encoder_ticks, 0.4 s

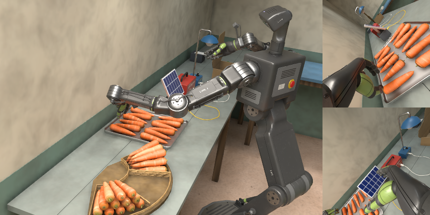R joints 82 33 -62 138 -133 91 -30, 416 10 388, 30 82 -49, 86 -45 -24, 96, tips 15 -12 123, 21 106 124, 4 106 125, -13 107 122, -28 104 102. L joints 30 59 -4 50 101 -84 -100, 480 547 118, 32 -6 -95, -44 88 -20, 36, tips 15 -21 124, 24 -71 125, 6 -72 125, -10 -40 66, -21 -39 59. Torso joints 462. Base. Camera -881 1528 915, 67 -62 -41, -64 -76 9
2979,2426,1338,3618,533,3089,1704,96,15,-12,123,21,106,124,4,106,125,-13,107,122,-28,104,102,2389,2714,2001,2615,3192,1097,908,36,15,-21,124,24,-71,125,6,-72,125,-10,-40,66,-21,-39,59,462,0,0,2048

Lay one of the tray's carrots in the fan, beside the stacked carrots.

2979,2426,1338,3618,533,3089,1704,96,15,-12,123,21,106,124,4,106,125,-13,107,122,-28,104,102,2358,2697,2010,2605,3193,1117,878,29,15,-22,125,23,-71,125,7,-72,125,-10,-40,66,-21,-39,59,462,0,0,2048
